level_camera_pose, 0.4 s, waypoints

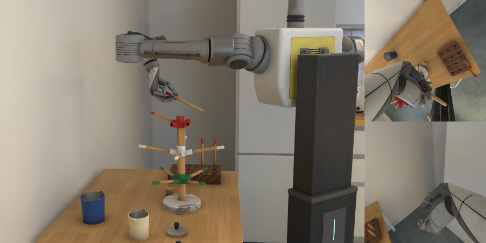R 572 159 2139, -59 76 -26, -41 0 91, 30, tips 15 28 134, 25 73 136, 7 74 135, -11 43 72. L -40 243 1791, 86 48 -20, 52 -82 25, 1, tips 17 -40 133, 26 -55 135, 6 -58 135, -11 -46 60. Base. Camera 647, 0 19 98, 100 2 0
R643540785441576474459500591030t500500500i500500500m500500500r500500500 L490561698586548480552418525001t500500500i500500500m500500500r500500500 B500500500

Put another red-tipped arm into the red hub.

R643540785441577474459501591030 L469550671594532510522420556000t499488496i498505498m501507497
